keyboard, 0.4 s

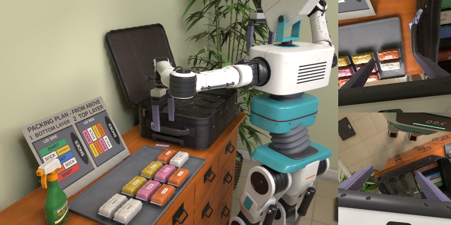R 445 235 1544, 0 100 0, -86 0 -51, 128. L -21 520 1265, 4 100 -2, 46 -1 89, 121. Base. Camera 687, 0 35 94, 100 0 0

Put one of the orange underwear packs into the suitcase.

L> d13 f70 s34 i1 j2
